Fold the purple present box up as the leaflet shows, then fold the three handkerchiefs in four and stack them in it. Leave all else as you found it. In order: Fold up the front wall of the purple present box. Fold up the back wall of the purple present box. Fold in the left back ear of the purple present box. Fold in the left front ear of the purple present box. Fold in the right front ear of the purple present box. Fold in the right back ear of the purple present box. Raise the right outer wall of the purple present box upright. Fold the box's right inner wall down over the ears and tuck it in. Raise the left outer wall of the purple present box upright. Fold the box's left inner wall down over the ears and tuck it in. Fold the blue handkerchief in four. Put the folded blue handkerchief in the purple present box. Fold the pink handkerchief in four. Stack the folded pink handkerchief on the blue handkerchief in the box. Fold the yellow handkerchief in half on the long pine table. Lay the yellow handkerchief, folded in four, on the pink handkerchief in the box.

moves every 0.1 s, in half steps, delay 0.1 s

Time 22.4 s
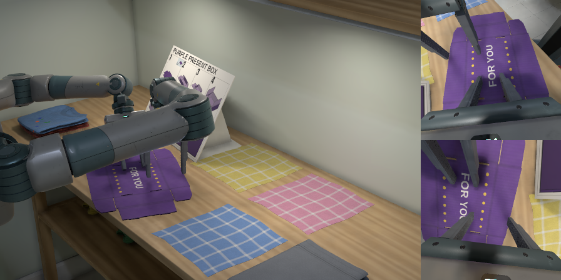C524 R460736712496600498597504526096e483657631 L434738728517582445404500471050e339687774

hold
R498500502500500500515
R496502506500502500524
R497506508 L500512498
R497510508 L500514498
R497512508 L500516498
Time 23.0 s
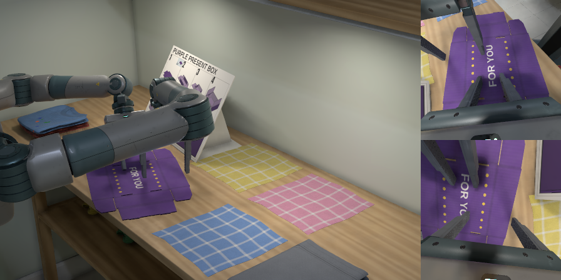C524 R460736713496600498597505525120e483657632 L434738728517582445404500471050e339687774

R496514506
R498514504 L500518498
R500514502
hold
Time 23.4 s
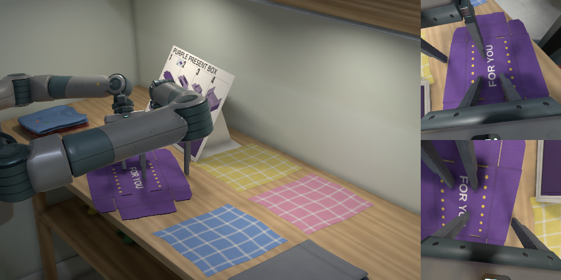C524 R459739714496600498597504525120e483659633 L434738728517582445404500471050e339687774

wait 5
R500500500
hold
hold
R500502500500500500497
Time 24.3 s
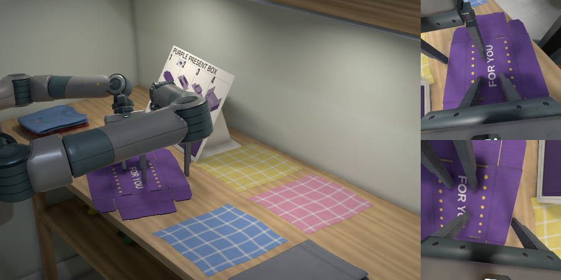C524 R459740714496600498597504525120e483659634 L434738728517582445404500471050e339687774

hold
R500502500500500500497
hold
R500502498500500502497
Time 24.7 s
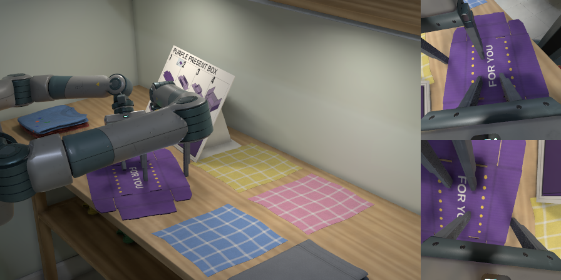C524 R459740714496600498597504525114e483659634 L434738728517582445404500471050e339687774

hold
R498502498500500502497
hold
R496502498500500502497
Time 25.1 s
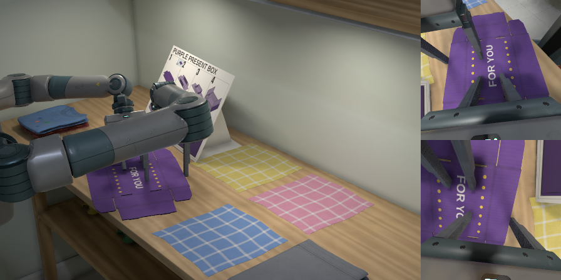C524 R460740714496600499597504525109e483659633 L434738728517582445404500471050e339687774

hold
R494500498500500502497
hold
R492500499500500502497
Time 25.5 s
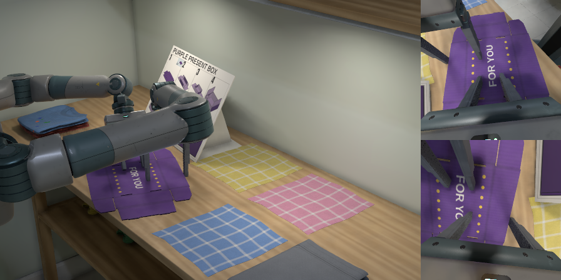C524 R460740714497600499597503524106e483659633 L434738728517582445404500471050e339687774

hold
hold
hold
hold
hold
hold
hold
hold
hold
hold
hold
hold
hold
hold
hold
R492500499
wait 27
R492498499
R492494499
R492490499
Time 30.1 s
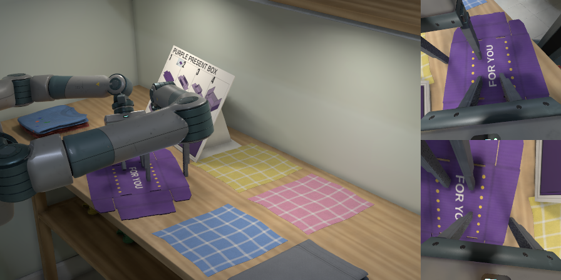C524 R460740714497600499597503524104e483659633 L434738728517582445404500471050e338687774

R492486499
hold
hold
hold
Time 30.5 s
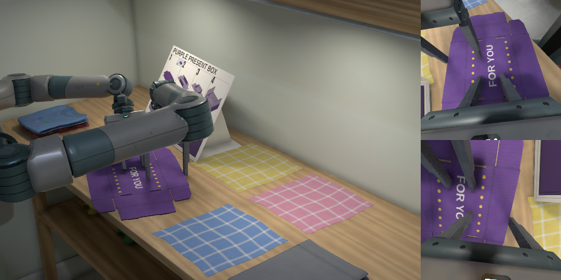C524 R460739714497600499597503524104e483659633 L434738728517582445404500471050e338687774

hold
hold
R492492499
R490486497
R490482497
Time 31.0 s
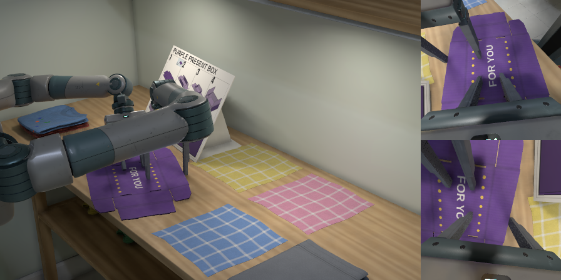C524 R460738714497600499597503524104e483659633 L434738728517582445404500471050e338687774

R490480497
R490484499
R492488499498498502497
R492492499498498502496
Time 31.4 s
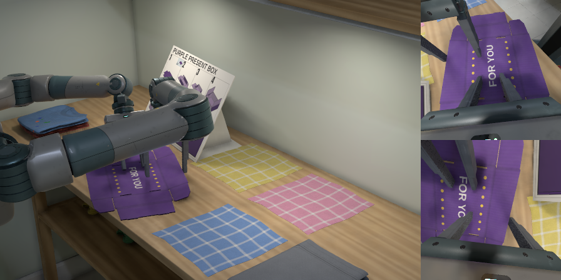C524 R460736714497600499597503524104e483657633 L434738728516582445404500471050e339687774

R496496500500500502497
R500500500
hold
R500500498500500500500
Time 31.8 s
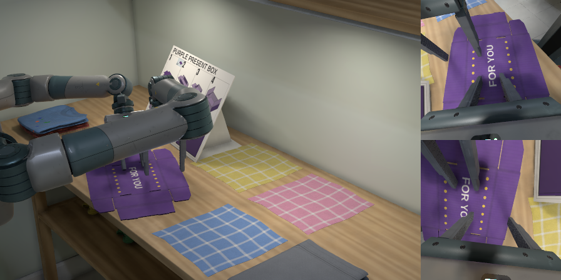C524 R459735714496600499597504525098e483657633 L434738728517582445404500471050e339687774

hold
hold
R503492486500500496497 L500516498
R506486472502500494496 L500512498
R509478459501500492497 L500508498
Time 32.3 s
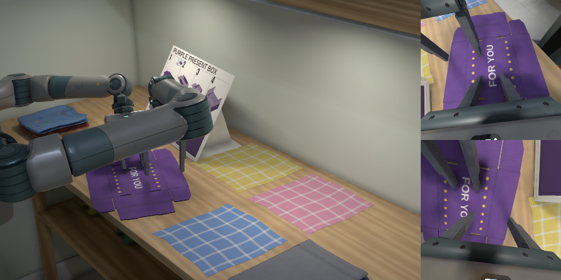C524 R459735714496600499597504525097e483657633 L434738728517582445404500471050e339687774

R509474451503502492500e511470459 L500506498
R506472447503502490497e511470457 L500504496
R502472446503502488500 L498504494
R492476444503500488497 L496504494
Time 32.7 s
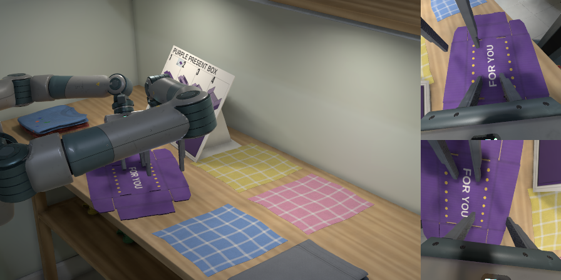C524 R460732707501600500597499524089e485653626 L434738728517582445404500471050e339687774

R482482447503500486500 L493504492
R467488450503500486497 L491506491
R453492453503502484500 L491506491
R435496454503500484497 L489506491
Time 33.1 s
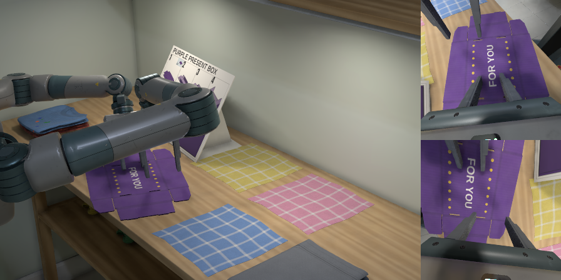C524 R458729699509600503597491524083e486649620 L434738727517582445404500471050e338686775

R419498457503500484500 L489506491
R403498460503500484497e479474544 L487506489
R393498463503500484500e470470562 L485506489
R383498466503500484497e461470581 L485506489
